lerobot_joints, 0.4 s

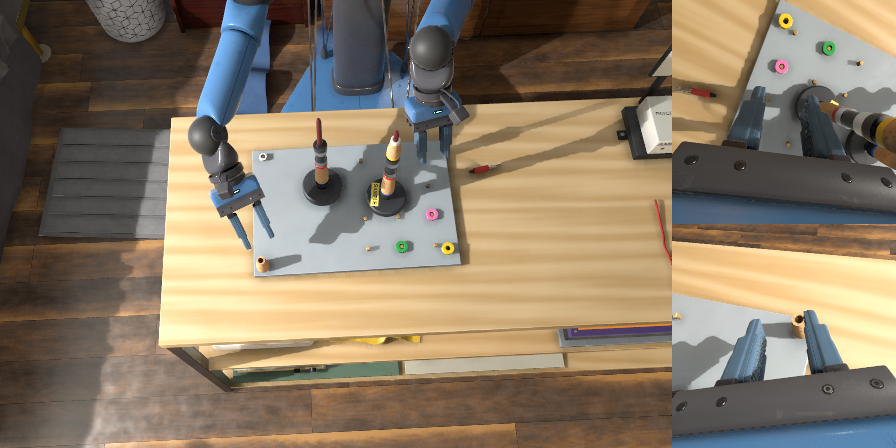R joints 17 17 69 43 -52 124, 674 -273 100, 71 34 -62, 40 -92 -5, 40. L joints -22 10 106 -14 -93 -148, 548 84 187, 43 9 -90, 23 -97 2, 38. Torso joints 770. Base. Camera 1129 -135 1290, -37 2 -93, 5 100 0
{"right_j1.pos": 17.0, "right_j2.pos": 17.1, "right_j3.pos": 68.5, "right_j4.pos": 43.2, "right_j5.pos": -51.6, "right_j6.pos": 123.7, "right_grip.pos": 42, "left_j1.pos": -22.2, "left_j2.pos": 9.9, "left_j3.pos": 105.7, "left_j4.pos": -14.2, "left_j5.pos": -93.2, "left_j6.pos": -147.8, "left_grip.pos": 40, "t1.pos": 770.2, "forward.pos": 0.0, "left.pos": 0.0, "turn_left.pos": 0.0}

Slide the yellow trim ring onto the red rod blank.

{"right_j1.pos": 13.6, "right_j2.pos": 21.4, "right_j3.pos": 61.9, "right_j4.pos": 36.4, "right_j5.pos": -44.3, "right_j6.pos": 129.7, "right_grip.pos": 42, "left_j1.pos": -15.1, "left_j2.pos": 14.7, "left_j3.pos": 90.5, "left_j4.pos": -16.8, "left_j5.pos": -78.0, "left_j6.pos": -148.4, "left_grip.pos": 40, "t1.pos": 770.2, "forward.pos": 0.1, "left.pos": 0.0, "turn_left.pos": 0.0}
